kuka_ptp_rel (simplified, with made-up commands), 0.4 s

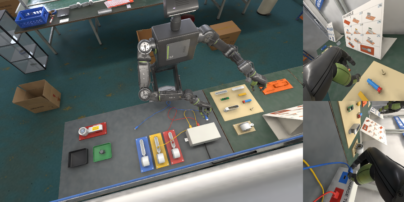R joints 51 16 -73 97 24 -46 -25, 517 98 82, 73 3 -69, -3 100 1, 4, tips 15 33 125, 16 59 126, 6 45 63, -10 43 56, -22 42 51. L joints 6 52 3 119 7 -93 72, 453 494 160, 28 17 -95, -47 -83 -29, 16, tips 15 -25 124, 15 -69 125, 6 -43 74, -10 -40 66, -21 -39 60. Torso joints 434. Base. Camera 823 -314 1043, -49 6 -87, 24 97 -7

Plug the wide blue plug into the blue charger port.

R: PTP_REL {A1 -2.77, A2 -0.41, A3 0.33, A4 -2.87, A5 -3.73, A6 2.93, A7 0.98}
R: GRIP(0.0)
R: SET_index({index_x 0.8, index_y -1.1, index_z -0.5})
